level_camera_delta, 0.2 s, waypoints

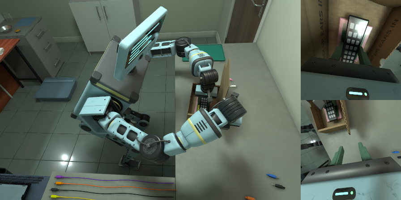R 247 733 465, 9 94 34, 97 0 -26, 45. L 231 882 702, 0 100 1, -97 0 25, 44. Base. Camera 927, -7 76 65, 100 9 0

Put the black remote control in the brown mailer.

R500500500 L500508500500500500498 B500500500
